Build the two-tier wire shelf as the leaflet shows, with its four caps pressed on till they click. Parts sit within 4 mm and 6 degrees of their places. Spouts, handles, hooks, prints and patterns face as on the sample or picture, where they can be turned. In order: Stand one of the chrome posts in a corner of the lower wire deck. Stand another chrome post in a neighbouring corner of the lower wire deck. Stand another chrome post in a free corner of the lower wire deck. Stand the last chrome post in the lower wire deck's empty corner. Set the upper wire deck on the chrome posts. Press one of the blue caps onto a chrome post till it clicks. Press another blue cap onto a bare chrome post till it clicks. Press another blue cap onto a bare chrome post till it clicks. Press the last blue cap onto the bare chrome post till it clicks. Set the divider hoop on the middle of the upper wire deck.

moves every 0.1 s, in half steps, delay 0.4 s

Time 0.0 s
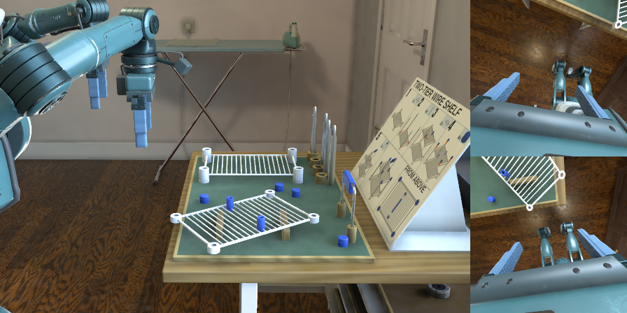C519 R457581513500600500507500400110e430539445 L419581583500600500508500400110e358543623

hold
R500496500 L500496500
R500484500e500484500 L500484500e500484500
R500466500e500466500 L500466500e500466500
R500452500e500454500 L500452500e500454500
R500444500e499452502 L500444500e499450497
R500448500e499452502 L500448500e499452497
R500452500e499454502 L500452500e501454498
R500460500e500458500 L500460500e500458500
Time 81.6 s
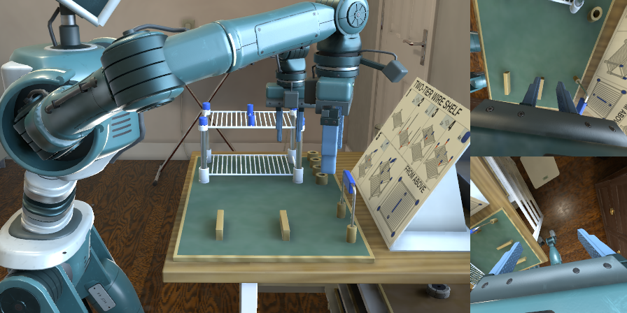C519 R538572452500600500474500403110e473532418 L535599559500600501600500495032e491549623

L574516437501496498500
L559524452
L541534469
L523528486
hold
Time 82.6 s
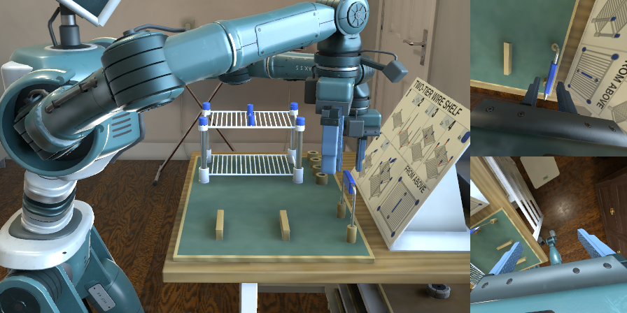C519 R538572452500600500474500403110e473532418 L563607534500600501600500499032e501555576

L504546499
L503540499
L502524501
hold
hold
L500500500500500500468
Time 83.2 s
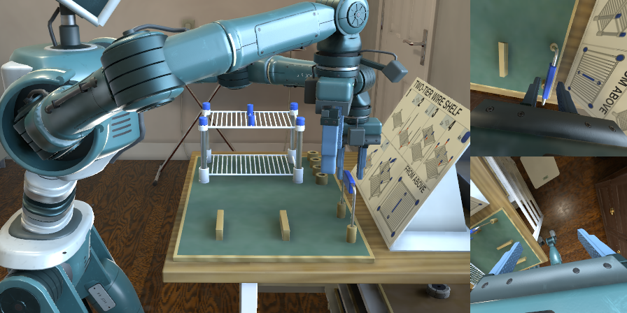C519 R538572452500600500474500403110e473532418 L564613534501600501600499499032e502558575

hold
hold
hold
hold
hold
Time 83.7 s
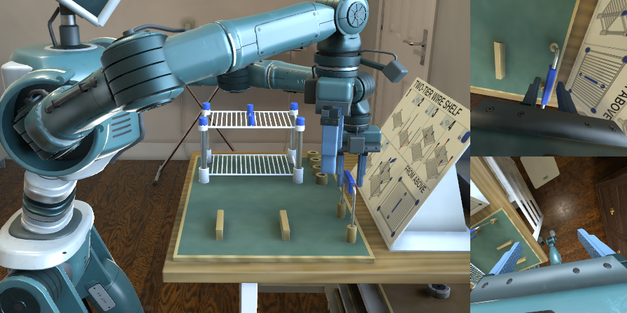C519 R538572452500600500474500403110e473532418 L565616534501600501600499499029e502560575

L500496500
L500474500
L499448502
L495418509
L490402520
L476404543
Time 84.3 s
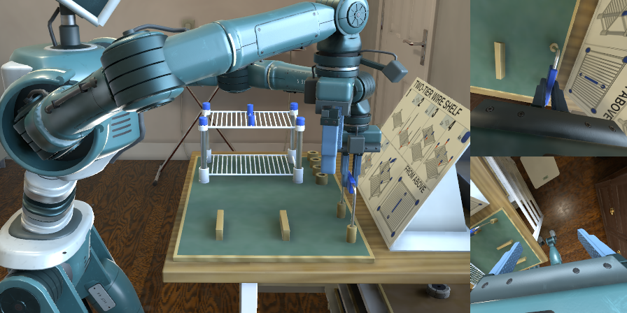C519 R538572452500600500474500403110e473532418 L564616534500600501600500499011e502560575

L462420566
L455440584
L450454593
L447462596
L447464596e462480608
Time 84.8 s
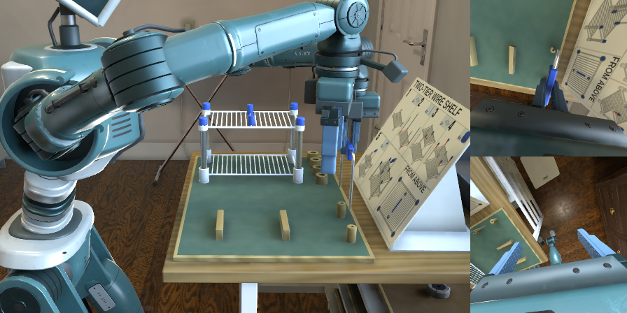C519 R538572452500600500474500403110e473532418 L562596538501600501600499499011e501549582

L445466596
L445466596
L447464596
L446464598e439484579
L447464596e433478573
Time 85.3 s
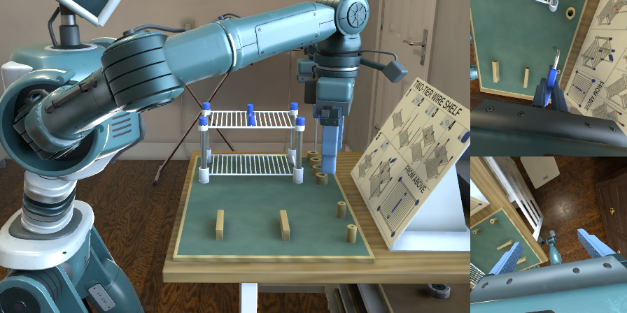C519 R538572452500600500474500403110e473532418 L549583562501600501600499499011e495542612

L447464596e428478568
L447464596e428482561
L447464596e428486555
L447464594e428490549
L447466594500498500500e425492544
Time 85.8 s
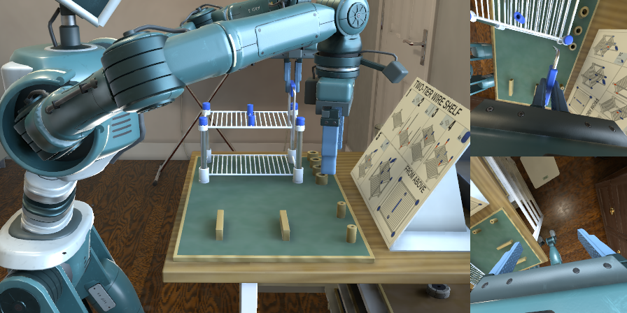C519 R538572452500600500474500403110e473532418 L535573587501600501600499499011e480539634

L447476596e430506543
L450492593e437524541
L464518568
L480536538
L494530513
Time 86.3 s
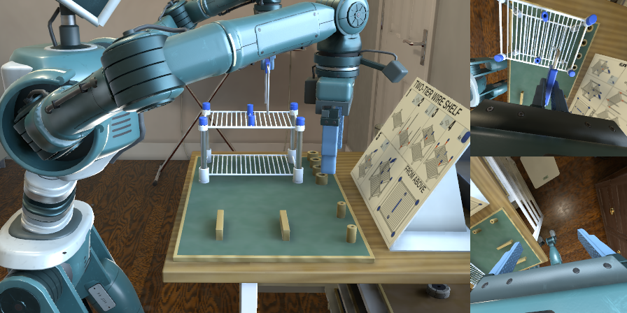C519 R538572452500600500474500403110e473532418 L521564612501600501600499500011e461535648

L499512502
hold
hold
hold
L500508500
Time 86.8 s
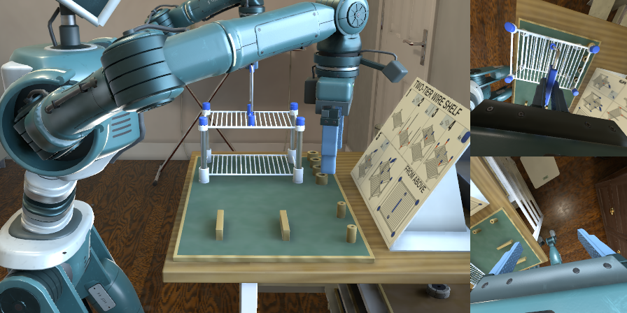C519 R538572452500600500474500403110e473532418 L513568627500600501600500500011e450542656

L499518502
L499526502
L500528500500498500500
L500530500500496500500
L500526500500496500500
L500516500
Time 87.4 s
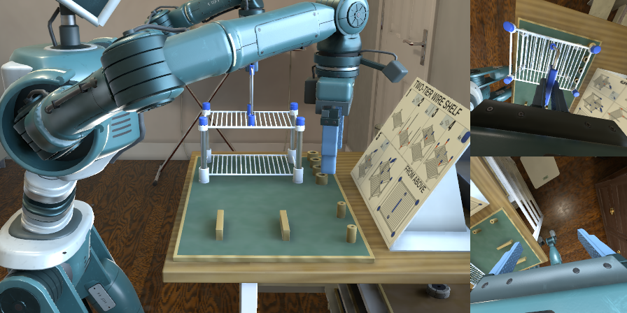C519 R538572452500600500474500403110e473532418 L513570627500600501600500500011e449543656

L500506500500498500500
hold
hold
hold
L500500500500500500510
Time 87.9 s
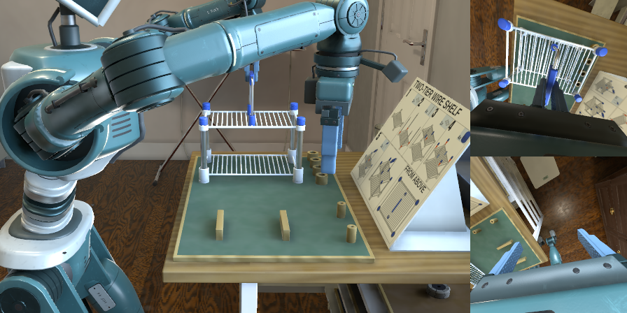C519 R538572452500600500474500403110e473532418 L513576627500600501600500502011e448545657

L500500500500500500505
hold
hold
L500496500
L500486500
L500474500
